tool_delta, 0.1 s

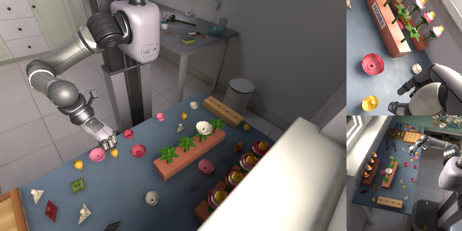R -180 465 326, 1 100 0, 88 -1 -47, 7, tips 13 25 105, 13 54 106, 5 37 62, -8 34 55. Base. Camera 549, 4 70 71, 100 -6 0

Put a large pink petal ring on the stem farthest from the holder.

R478476533500500503501t500500500i500501500m500500500r500500500 B500500500
